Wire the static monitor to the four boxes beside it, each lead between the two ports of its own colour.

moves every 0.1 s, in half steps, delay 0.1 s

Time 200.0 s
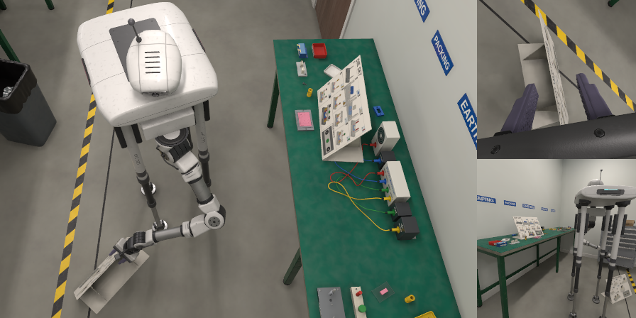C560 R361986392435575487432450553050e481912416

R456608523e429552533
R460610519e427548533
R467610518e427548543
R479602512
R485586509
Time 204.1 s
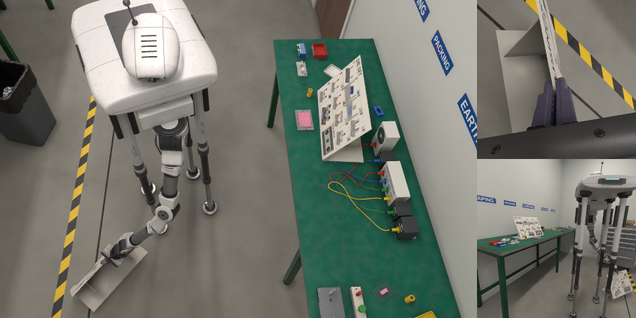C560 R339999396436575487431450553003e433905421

Re496498498
hold
hold
hold
R502486500
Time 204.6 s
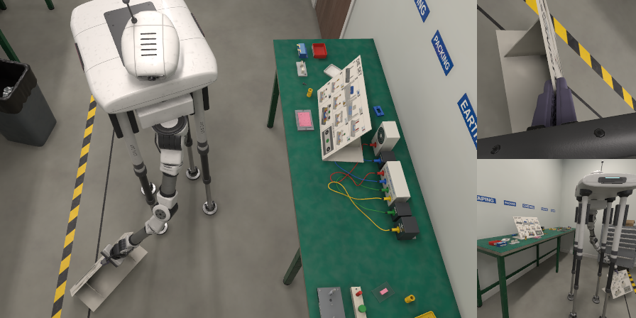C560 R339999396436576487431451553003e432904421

R504472500
R508448499
R510428495
R519406487e594502505
R525394482e593492493
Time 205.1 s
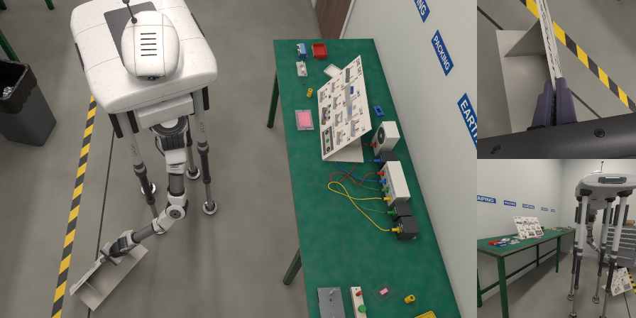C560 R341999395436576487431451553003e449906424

R534390474
R536392471
R543396467
R545398465
R549400464e571452459
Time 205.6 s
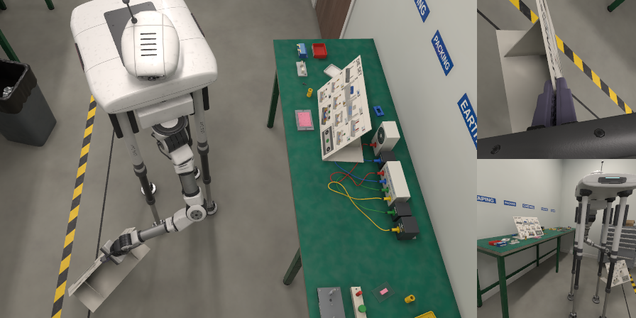C560 R351977387436575487431451553003e470900419

R549400462e567446459
R551402460500502502500
R551400458
R551402456500502502500
R551402458500502502500
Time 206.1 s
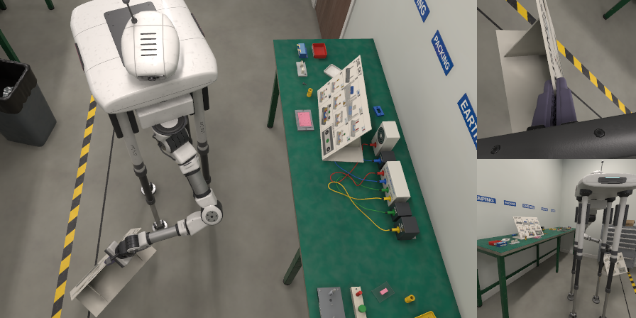C560 R364953377436576488432450553003e486885410

R551402456500502502500
R553402456500504502500
R553402456
R553404456498504502500e547420483
R553404456498504502500e545422489
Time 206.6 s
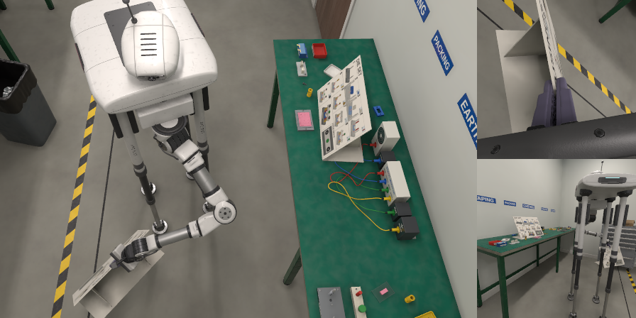C560 R377931367435575490433450555003e497870404

R555404456e542424495
R555404458500502502500e540434503
R555404458500504502500e537442509
R555404456
R557404456498504502500
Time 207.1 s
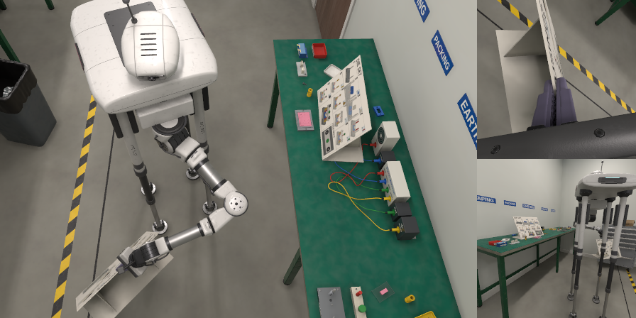C560 R391908356435575493436450558003e507852403

R557404458498504502500
R557404460
R555404460500502502500
R557404462500504502500
R559404462500504502500
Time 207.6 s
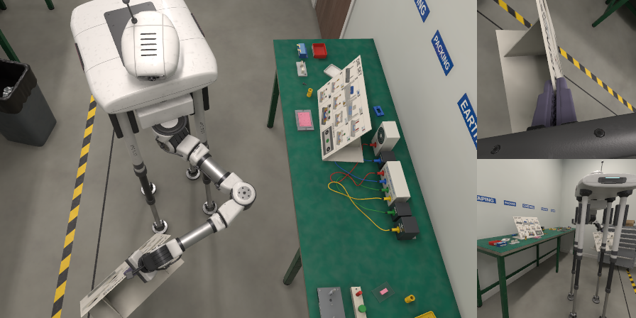C560 R407881345434575495438450560003e514838407

R559404462498504502500
R559404464
R559404466498504502500
R559404468500504502500
R560402470500504502500
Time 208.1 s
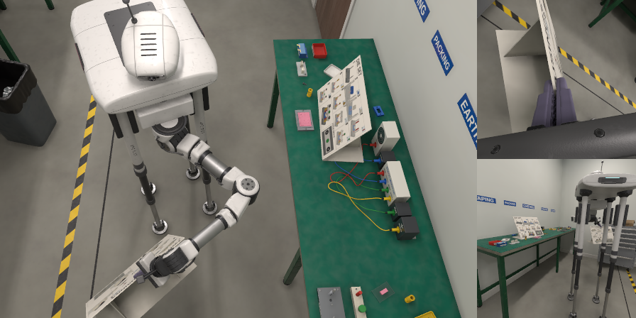C560 R420860337434575497440450563003e516830408

R562404473500502502500
R564404475500502502500
R564404477500504502500
R562402479
R563402483498504502500
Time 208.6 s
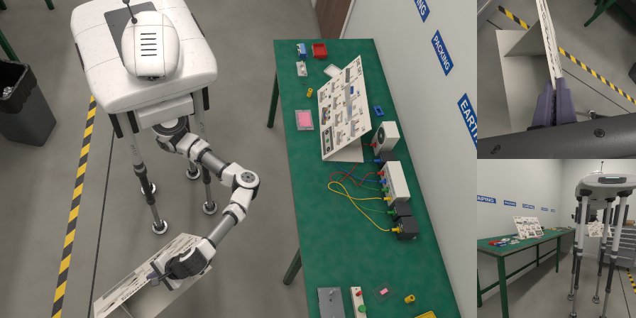C560 R438834329434575500443449565003e515817407

R565402485498504502500
R565404487
R563406487500502502500
R559414488500502502500
R553426492500502502500
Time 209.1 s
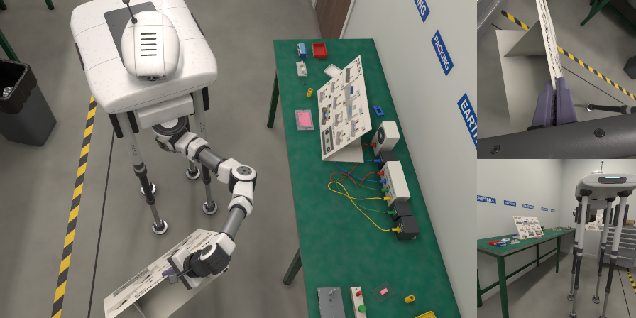C560 R453812326434575502445450567003e512807405

R536446495
R524466496
R510484497
R504494498
hold
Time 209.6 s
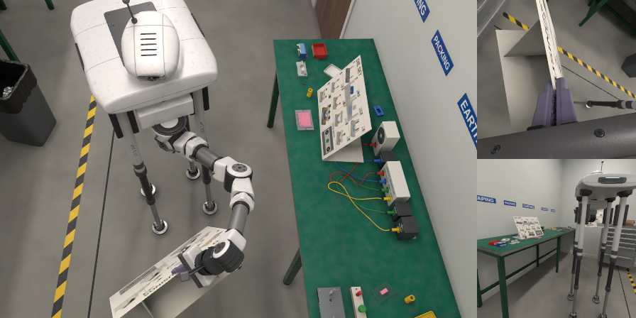C560 R460802325433575502446450567003e508800403

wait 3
B502500505
B505501514
B509502525
B513503535
B517503545
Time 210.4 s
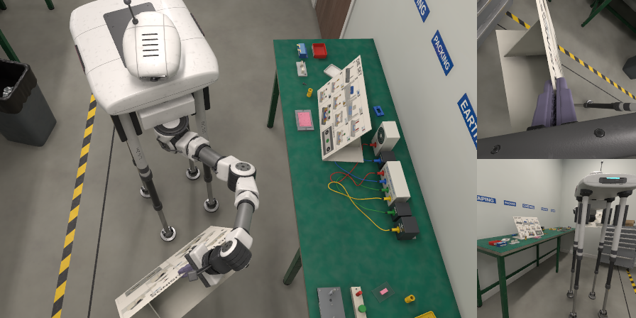C560 R470802325433575499443450565003e517800406

B520503554
B523504562
B525505569
B527506575
B529506579
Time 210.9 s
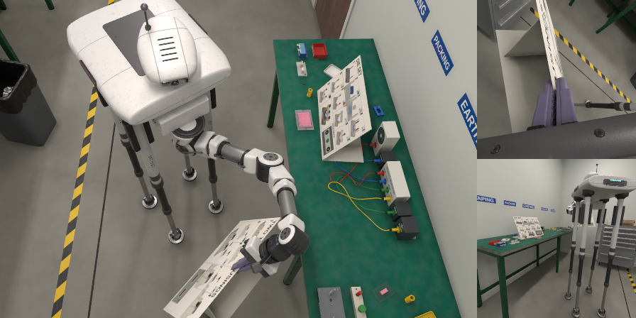C560 R510802329435575487432450553003e539800416

B530506582
B531507583
B530507584
B530507583
B529506581
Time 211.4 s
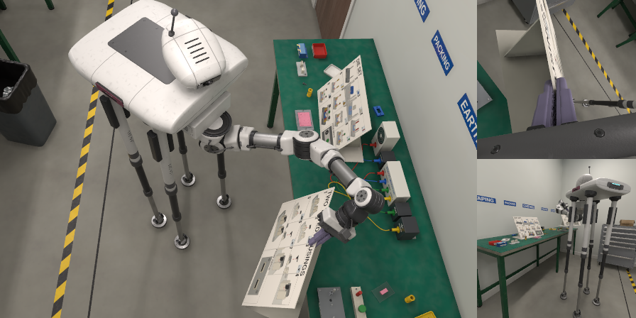C560 R576802353442575467419450529003e579800449

B528506577
B526505572
B524505565
B521504557
B518503549
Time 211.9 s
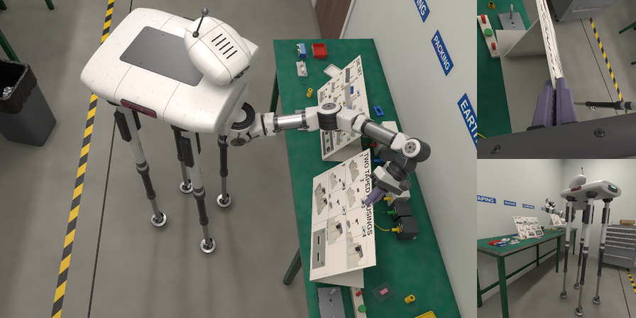C560 R621802387452575454414450508003e599800478

B515502540
B511502530
B507501519
B503501509
hold
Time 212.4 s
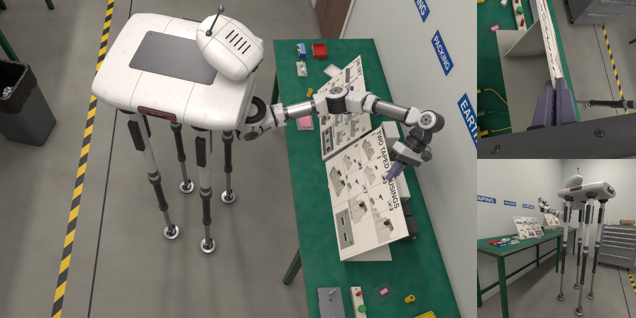C560 R638802405457574449414450498003e605800491

hold
hold
hold
R503506505
R506514508
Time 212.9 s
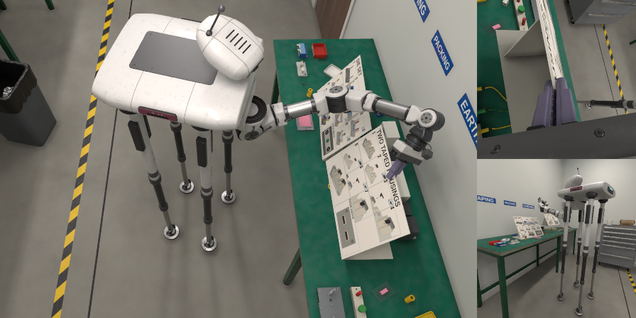C560 R638802405458575448414450498003e605800491

R511530517
R515542523501498502500
R521556529501496502500
R523564531
R521570529500498500500
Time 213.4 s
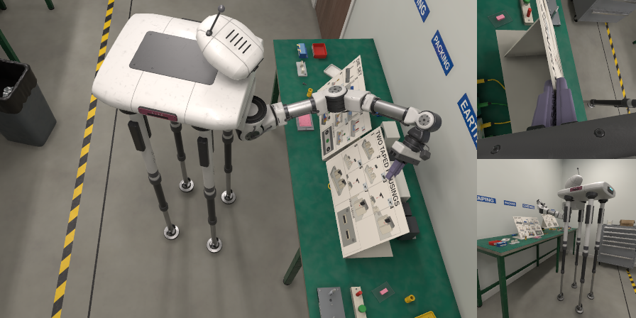C560 R642813410459575448414450496003e605805496

R519570526501498502500
R517564518
R513556513
R509540506
R505528504
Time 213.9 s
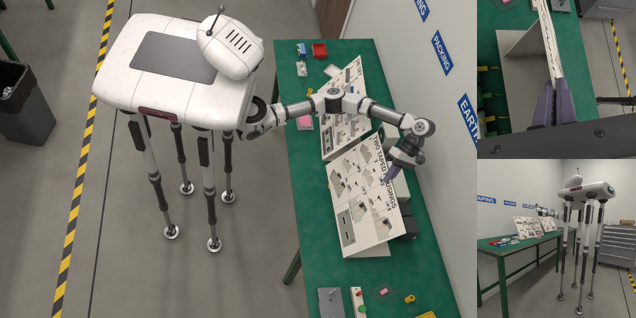C560 R646829415459575448414450495003e606814502

hold
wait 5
R498498501
hold
hold
hold
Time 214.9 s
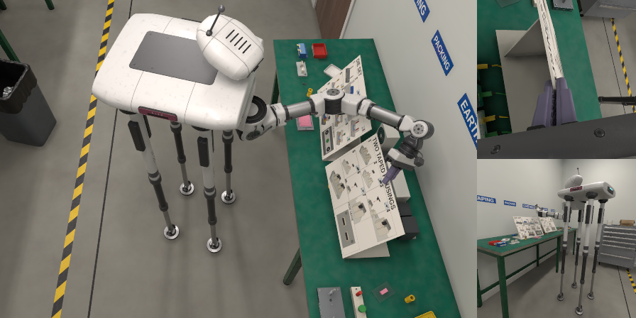C560 R646831416459575448414450495003e606816502

R498500501
R501504502
R501508502
R503510501
R503510501500500500500
R503510501
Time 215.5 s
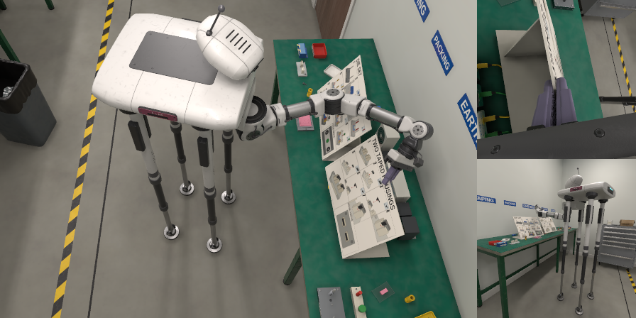C560 R646833416459575448414450495003e606817503

R503512501
R503512501
R503512501
R503512501
R503512501
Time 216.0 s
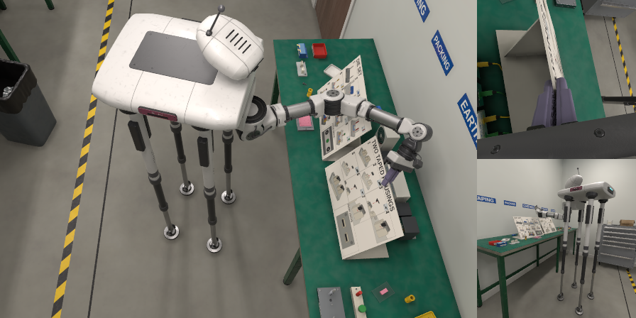C560 R647836416459575448414450495003e606819503

R500500500
hold
hold
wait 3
R500500500500500500523
hold
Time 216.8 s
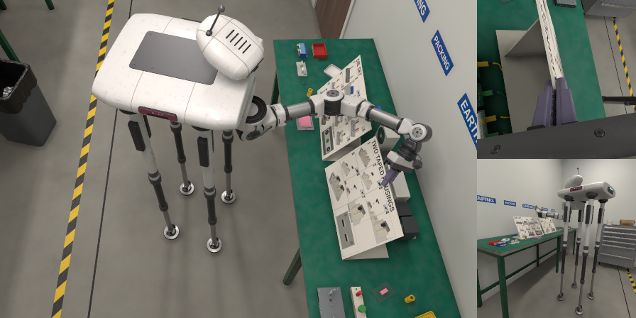C560 R647836416459575448414450495003e606819503

hold
hold
hold
hold
R500498500499500498524
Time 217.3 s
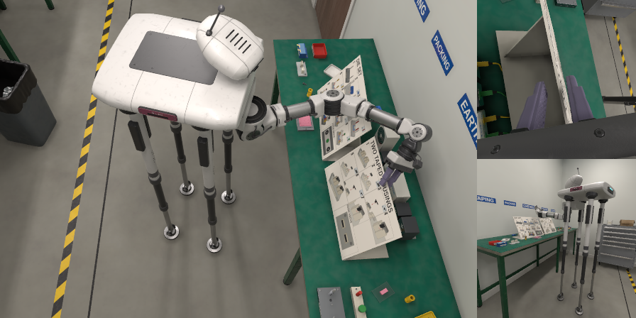C560 R647836416459575448414450495026e606819503

R504492507
R512480514
R517460525
R520442534
R505428533496498501500
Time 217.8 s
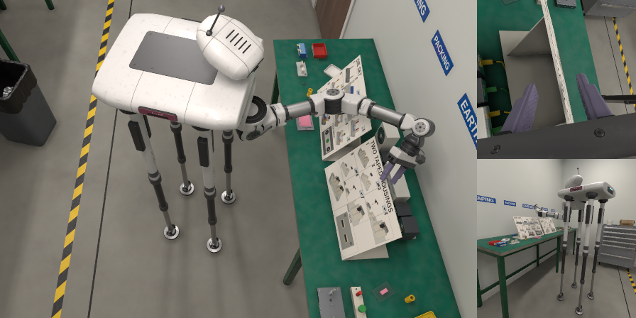C560 R650831419460575448413450495050e606817503

R477420520491496501500
R449418507488492500500
R434416498487492499500
R439430495487494499500
R453448495490496499500
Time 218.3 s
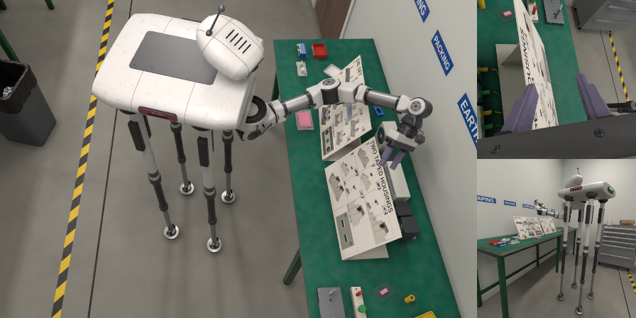C560 R639809422463570439413451495050e601810512

R473472496494496502500
hold
hold
hold
R500500500
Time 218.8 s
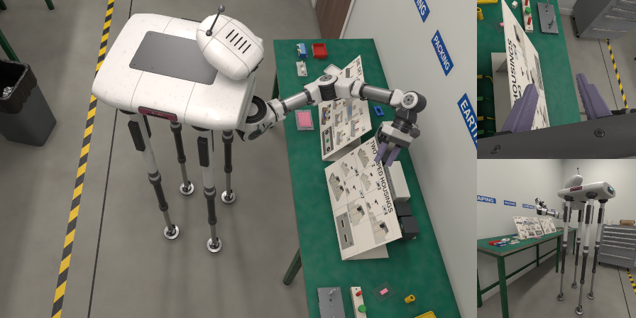C560 R636806422464568436414450495050e600810514

hold
hold
hold
hold
hold
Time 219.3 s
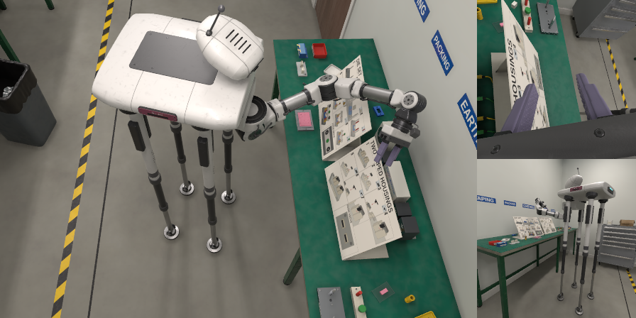C560 R636806422464568436414450495050e600810514

hold
hold
hold
hold
hold
